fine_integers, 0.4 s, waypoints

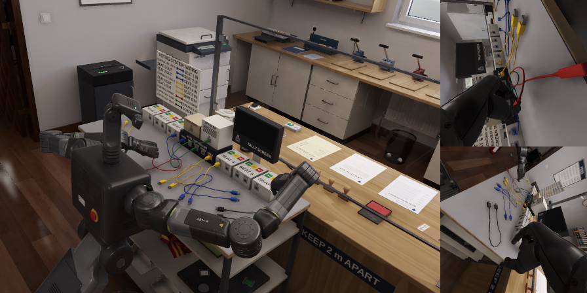R 506 -399 1073, 34 0 -94, 0 100 0, 20, tips 15 22 125, 15 71 126, 7 44 75, -10 40 66, -21 39 60. L 434 353 911, 68 38 -63, -48 88 0, 0, tips 16 -37 125, 16 -59 127, 7 -45 63, -10 -43 56, -22 -41 51. Base. Camera -513 -1056 1941, 62 62 -49, 74 -67 9
50586,-39871,107315,-40,27898,20,2039,1503,2215,12476,1539,7137,12572,659,4371,7457,-971,4019,6584,-2106,3893,5965,43398,35292,91061,-5659,21910,2689,3,1554,-3682,12476,1613,-5872,12657,659,-4500,6300,-971,-4291,5647,-2194,-4146,5116,0,0,0

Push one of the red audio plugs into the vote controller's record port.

50583,-39859,107323,-42,27903,16,2060,1492,2165,12471,1536,7114,12573,657,4378,7475,-975,4023,6495,-2083,3885,5969,46202,35303,91016,-4928,22359,2134,0,1645,-4731,12141,1780,-4696,12273,656,-4445,6360,-979,-4307,5626,-2141,-4154,5193,-2,-6,-1
